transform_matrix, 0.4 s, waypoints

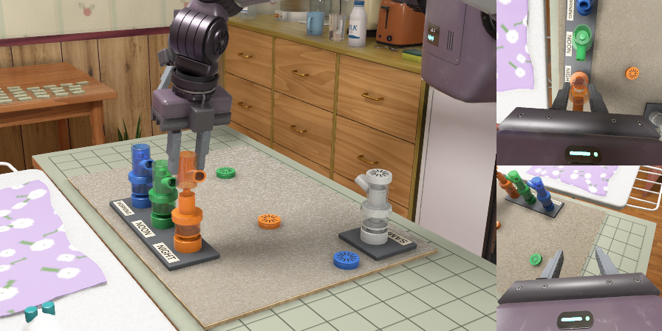R 649 -231 1024, 44 55 -71, 78 -63 0, 58. L 648 239 1023, 10 -17 -98, -94 -35 -4, 33. Base. Camera 689 1191 1371, -14 -93 -35, -99 14 1
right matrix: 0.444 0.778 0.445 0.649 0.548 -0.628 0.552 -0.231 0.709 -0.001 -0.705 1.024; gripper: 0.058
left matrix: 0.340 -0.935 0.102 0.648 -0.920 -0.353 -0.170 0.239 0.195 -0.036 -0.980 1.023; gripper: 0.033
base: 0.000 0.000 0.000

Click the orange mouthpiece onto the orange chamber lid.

right matrix: 0.443 0.778 0.445 0.648 0.549 -0.628 0.552 -0.230 0.709 0.000 -0.705 1.025
left matrix: 0.318 -0.932 0.175 0.644 -0.916 -0.350 -0.196 0.241 0.244 -0.098 -0.965 1.007; gripper: 0.023
